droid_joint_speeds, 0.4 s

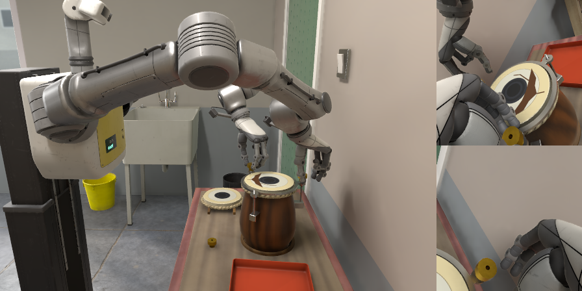R joints 105 45 -111 82 -82 31 -150, 706 -49 243, 0 0 -100, 87 50 0, 35, tips 14 25 134, 26 76 136, 7 76 135, -11 44 71. L joints 104 59 -103 114 -102 35 -138, 544 66 242, 0 0 -100, -72 69 0, 21, tips 16 -32 134, 26 -68 136, 7 -70 135, -11 -47 60. Torso joints 695. Base. Camera 480 -928 595, -4 96 -28, 100 4 -1

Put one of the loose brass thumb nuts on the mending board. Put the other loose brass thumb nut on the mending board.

[0.05, -0.06, -0.03, 0.05, -0.08, -0.01, 0.17, 0.67, 0.000, 0.000, 0.000, 0.000, 0.000, 0.000, 0.000, 0.000, 0.000, 0.000, 0.000, 0.000, 0.00, 0.00, 0.00, 0.00, 0.00, 0.00, 0.00, 0.95, 0.001, -0.007, -0.003, 0.000, 0.002, 0.001, 0.001, 0.003, -0.001, 0.000, 0.000, 0.000, 0.000, 0.000, 0.000, 0.000]
